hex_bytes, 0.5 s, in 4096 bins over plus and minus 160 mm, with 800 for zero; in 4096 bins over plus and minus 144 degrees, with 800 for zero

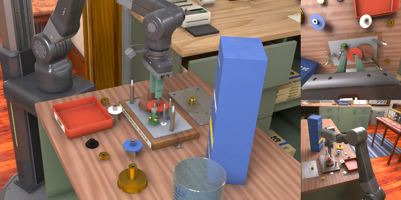R 41 722 1228, 0 100 0, -41 0 91, 25. Base. Camera 850, 2 52 85, 100 -3 0

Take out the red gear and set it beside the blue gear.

7498A9908800800800C5B800800800
